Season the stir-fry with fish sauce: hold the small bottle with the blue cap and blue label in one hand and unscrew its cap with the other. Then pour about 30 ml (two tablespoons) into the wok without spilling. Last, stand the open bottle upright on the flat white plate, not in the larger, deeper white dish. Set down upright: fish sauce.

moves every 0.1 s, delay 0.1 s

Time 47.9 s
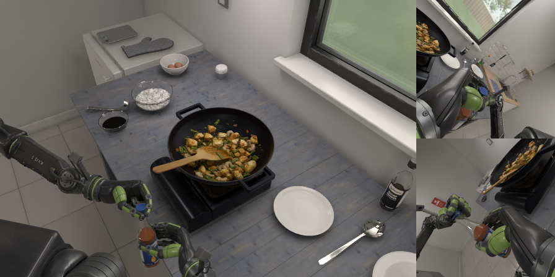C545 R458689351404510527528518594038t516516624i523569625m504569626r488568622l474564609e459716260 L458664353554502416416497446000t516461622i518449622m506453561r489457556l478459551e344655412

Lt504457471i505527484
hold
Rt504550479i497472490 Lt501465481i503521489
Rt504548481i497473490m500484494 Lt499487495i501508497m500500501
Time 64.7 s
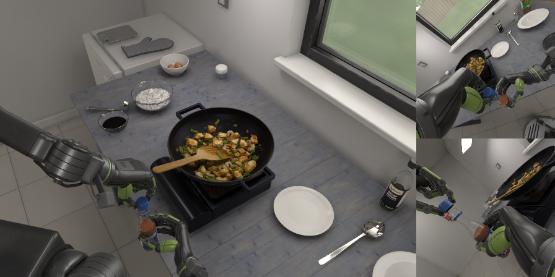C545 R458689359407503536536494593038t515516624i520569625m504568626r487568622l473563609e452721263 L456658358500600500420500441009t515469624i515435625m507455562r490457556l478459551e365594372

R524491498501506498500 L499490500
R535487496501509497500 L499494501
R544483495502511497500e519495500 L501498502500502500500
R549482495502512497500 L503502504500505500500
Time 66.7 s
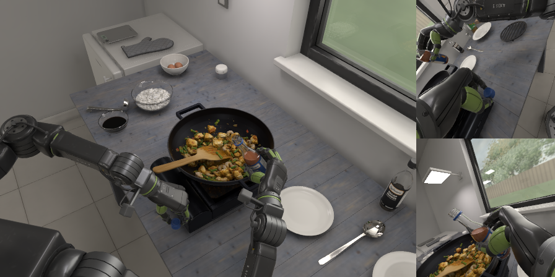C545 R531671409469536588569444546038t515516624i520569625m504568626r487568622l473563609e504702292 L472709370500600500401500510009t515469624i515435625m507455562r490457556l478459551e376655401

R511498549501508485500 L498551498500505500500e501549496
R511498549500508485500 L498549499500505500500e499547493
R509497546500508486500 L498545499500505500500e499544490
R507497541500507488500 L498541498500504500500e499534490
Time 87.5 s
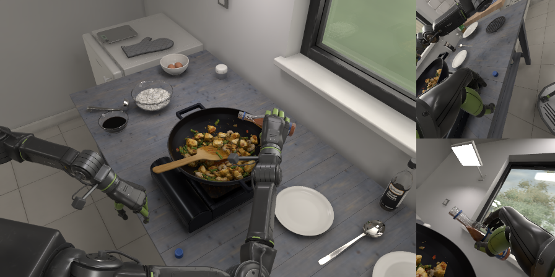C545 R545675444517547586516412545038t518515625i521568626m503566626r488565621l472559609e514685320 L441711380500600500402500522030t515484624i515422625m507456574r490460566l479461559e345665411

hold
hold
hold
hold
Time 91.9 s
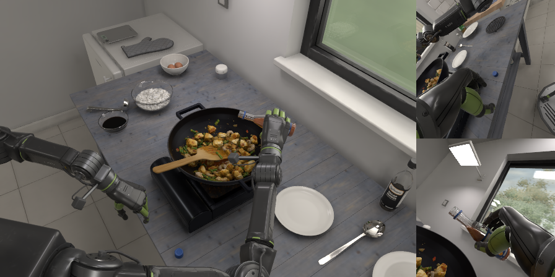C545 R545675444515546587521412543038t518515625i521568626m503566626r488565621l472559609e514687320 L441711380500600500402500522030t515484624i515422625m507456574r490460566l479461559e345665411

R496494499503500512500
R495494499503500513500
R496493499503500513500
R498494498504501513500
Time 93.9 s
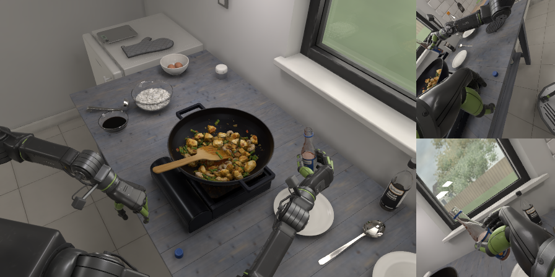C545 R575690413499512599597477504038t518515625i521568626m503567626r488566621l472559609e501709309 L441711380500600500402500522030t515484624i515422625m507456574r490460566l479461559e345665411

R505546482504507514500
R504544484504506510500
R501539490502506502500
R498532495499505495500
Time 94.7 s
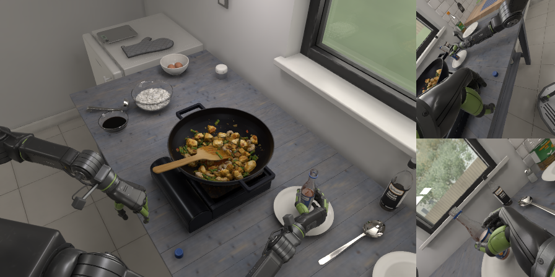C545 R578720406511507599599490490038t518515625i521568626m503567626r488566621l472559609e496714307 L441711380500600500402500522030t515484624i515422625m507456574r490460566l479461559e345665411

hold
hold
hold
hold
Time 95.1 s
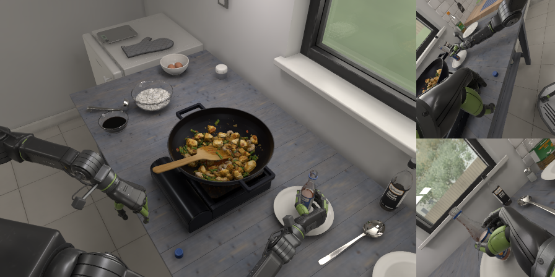C545 R578721406511507599599490490038t518515625i521568626m503567626r488566621l472559609e496714307 L441711380500600500402500522030t515484624i515422625m507456574r490460566l479461559e345665411

hold
hold
R498496499
hold
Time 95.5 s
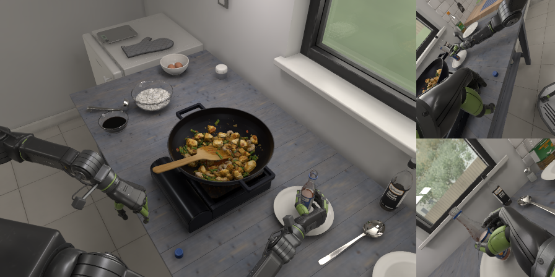C545 R578721406511507599599490490038t518515625i521568626m503567626r488566621l472559609e496714307 L441711380500600500402500521030t515484624i515422625m507456574r490460566l479461559e345665411

hold
R498498500
hold
hold
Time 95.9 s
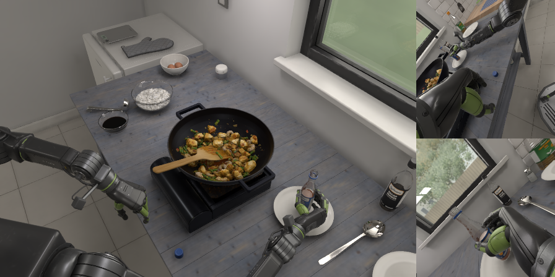C545 R578720406511507599599490490038t518515625i521568626m503567626r488566621l472559609e496714307 L441711380500600500402500521030t515484624i515422625m507456574r490460566l479461559e345665411

hold
hold
hold
hold
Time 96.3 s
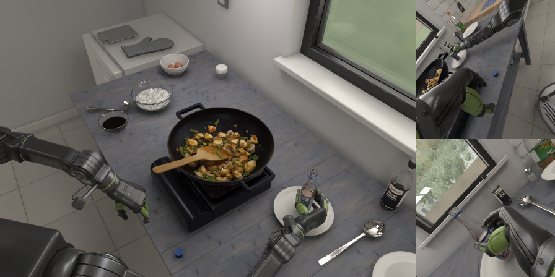C545 R578720406511507599599490490038t518515625i521568626m503567626r488566621l472559609e496714307 L441711380500600500402500522030t515484624i515422625m507456574r490460566l479461559e345665411

hold
hold
R498498499
R498501499
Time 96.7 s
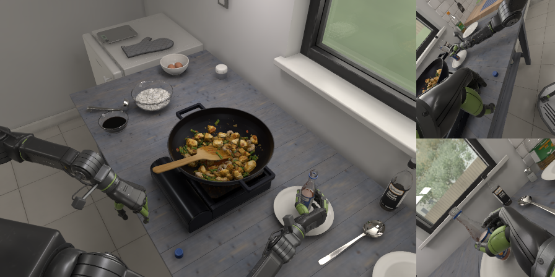C545 R578720406511507599599490490038t518515625i521568626m503567626r488566621l472559609e496714307 L441711380500600500402500522030t515484624i515422625m507456574r490460566l479461559e345665411

R498503499
R499503499
R499503499
R498502499
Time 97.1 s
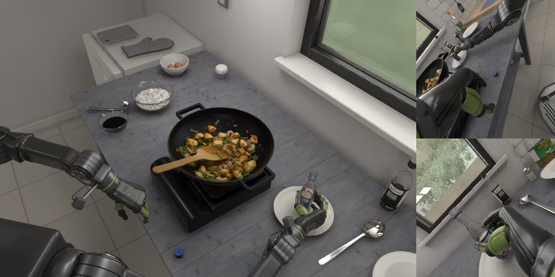C545 R578723406511507599599490490038t518515625i521568626m503567626r488566621l472559609e497713307 L441711380500600500402500522030t515484624i515422625m507456574r490460566l479461559e345665411

R497503499
R498505499
R498497500
hold
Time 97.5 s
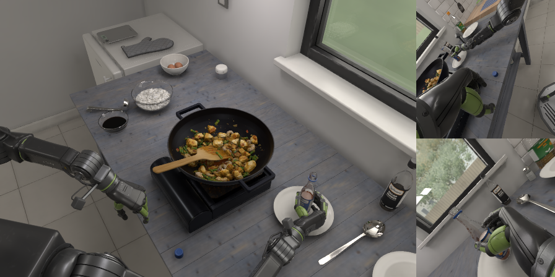C545 R578723405511506599599489489038t519515625i521568626m503567626r488566621l473559609e497713307 L441711380500600500402500522030t515484624i515422625m507456574r490460566l479461559e345665411

hold
hold
hold
hold
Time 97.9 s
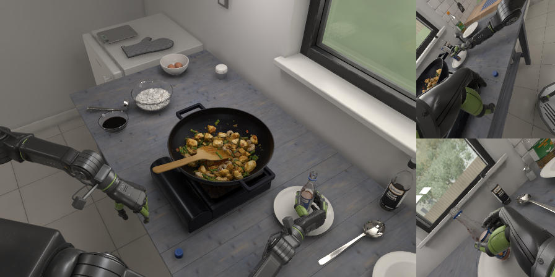C545 R578723406511507599599490490038t518515625i521568626m503567626r488565621l472559609e497713307 L441711380500600500402500522030t515484624i515422625m507456574r490460566l479461559e345665411

Rt500528494i500485496m501491497r500498500
Rt500503500i500499500m500499500r500499500
Rt500498500i500502500m500502500r500502500l500502500
Rt500497500i500504500m500504500r500504500l500504500
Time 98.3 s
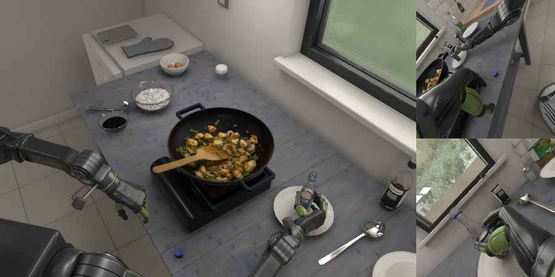C545 R578723406511507599599490490041t518513625i521569626m503567627r488566621l472559609e497713307 L441711380500600500402500522030t515484624i515422625m507456574r490460566l479461559e345665411

Rt499495499i500509499m500511499r500510500l500511501
Rt498486499i500520499m500520499r500518500l498526501
Rt498487499i500520499m500521499r500517501l499529499
Rt498494500i500513500r500516500l500518498
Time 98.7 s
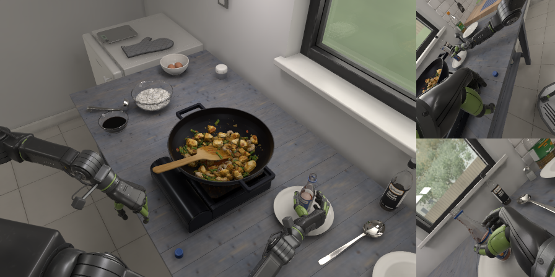C545 R578723406511507599599490490067t517503624i521585626m503583626r488581622l471580610e497713307 L441711380500600500402500521030t515484624i515422625m507456574r490460566l479461559e345665411

Rl502506498
Rt499502500m501501500l501503499
Rl501502499
Rt500501500l500502500
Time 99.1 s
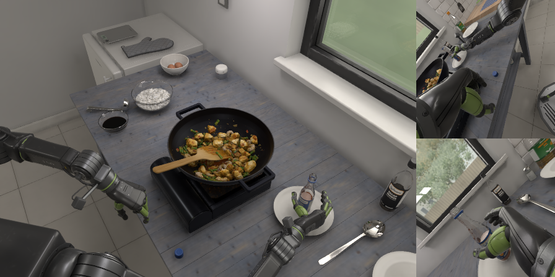C545 R578723406511507599599490490078t515501624i521593626m504593625r488592622l472593608e497713307 L441711380500600500402500521030t515484624i515422625m507456574r490460566l479461559e345665411

hold
hold
hold
hold
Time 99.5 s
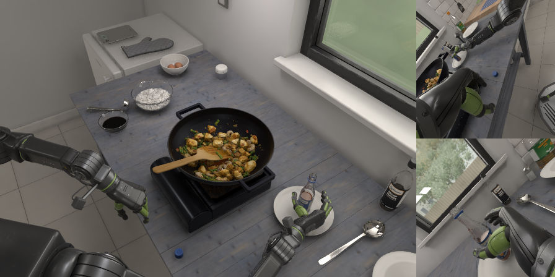C545 R578723406511507599599490490077t515501624i521593626m504592625r488593622l473592608e497713307 L441711380500600500402500522030t515484624i515422625m507456574r490460566l479461559e345665411

hold
hold
hold
hold
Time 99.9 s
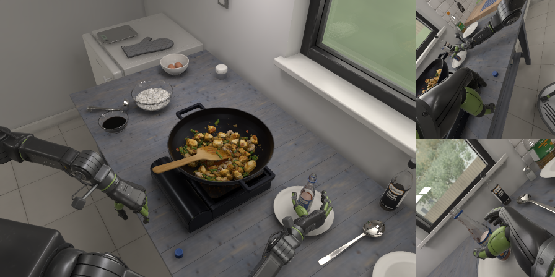C545 R578723406511507599599490490077t515501624i521593626m504592625r488593622l473592608e497713307 L441711380500600500402500522030t515484624i515422625m507456574r490460566l479461559e345665411

R498498496
R498497490
R497496482
R495494472
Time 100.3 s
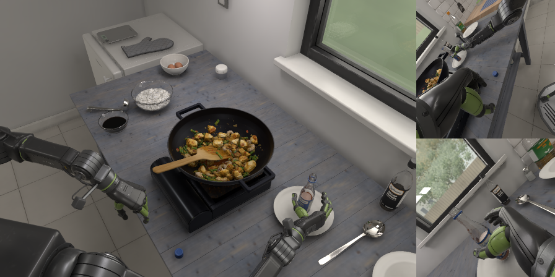C545 R578722403511507599599490490077t515501624i521593626m504592625r488593622l473592608e496713303 L441711380500600500402500522030t515484624i515422625m507456574r490460566l479461559e345665411

R494489465
R494481461
R494474462
R494469466
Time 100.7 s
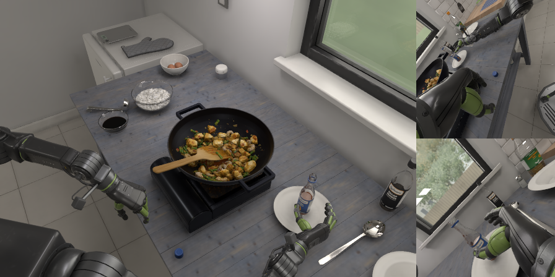C545 R576717388511508599599490490077t515501624i521593626m504592625r488593622l473592608e492714289 L441711380500600500402500522030t515484624i515422625m507456574r490460566l479461559e345665411

R495470472
R497479482
R498487490
R498493496
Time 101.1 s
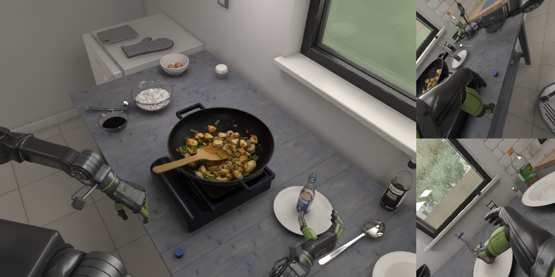C545 R575707378511508599599490490077t515501624i521593626m504592625r488593622l473592608e488715283 L441711380500600500402500521030t515484624i515422625m507456574r490460566l479461559e345665411

hold
hold
hold
hold
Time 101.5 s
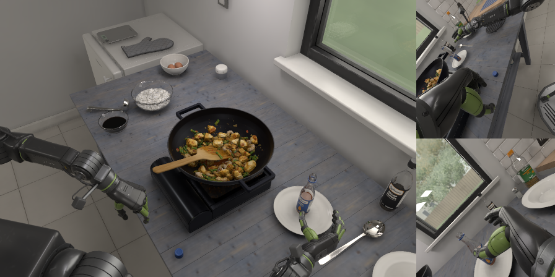C545 R575707377511507599599490490077t515501624i521593626m504592625r488593622l473592608e488715282 L441711380500600500402500522030t515484624i515422625m507456574r490460566l479461559e345665411

hold
R499499500
hold
hold
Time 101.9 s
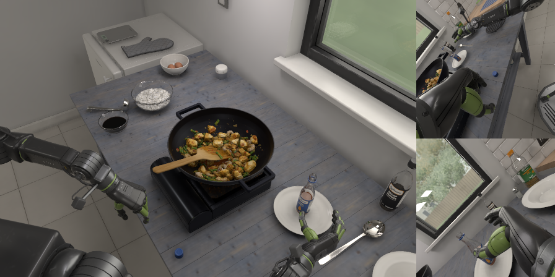C545 R575707377511507599599490490077t515501624i521593626m504592625r488593622l473592608e489714282 L441711380500600500402500522030t515484624i515422625m507456574r490460566l479461559e345665411

hold
hold
hold
hold
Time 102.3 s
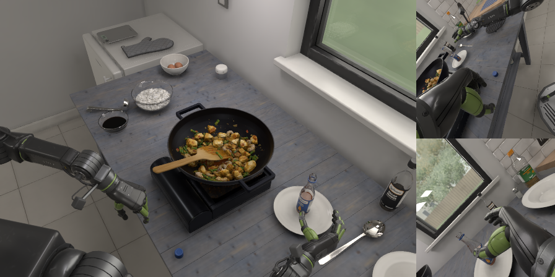C545 R575707377511507599599490490077t515501624i521593626m504592625r488593622l473592608e489714282 L441711380500600500402500522030t515484624i515422625m507456574r490460566l479461559e345665411

hold
hold
hold
hold
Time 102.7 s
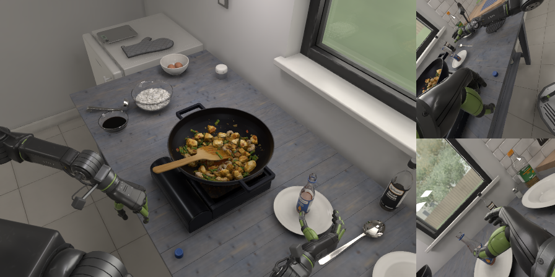C545 R575707377511507599599490490077t515501624i521593626m504592625r488593622l473592608e489714282 L441711380500600500402500521030t515484624i515422625m507456574r490460566l479461559e345665411

hold
hold
hold
hold
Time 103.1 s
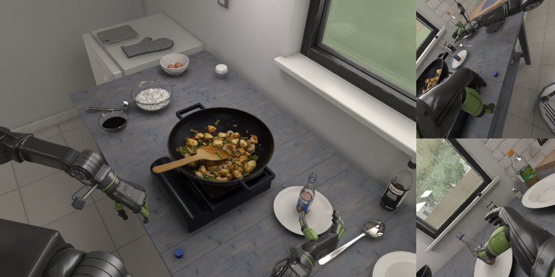C545 R575707377511507599599490490077t515501624i521593626m504592625r488593622l473592608e489714282 L441711380500600500402500521030t515484624i515422625m507456574r490460566l479461559e345665411

hold
hold
hold
hold
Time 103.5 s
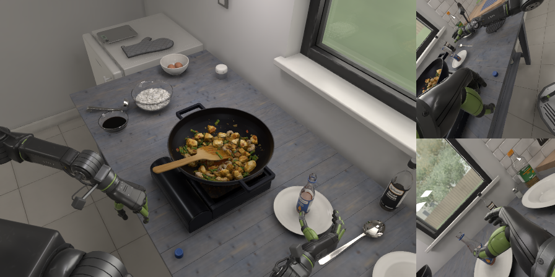C545 R575707377511507599599490490077t515501624i521593626m504592625r488593622l473592608e489714282 L441711380500600500402500521030t515484624i515422625m507456574r490460566l479461559e345665411

done
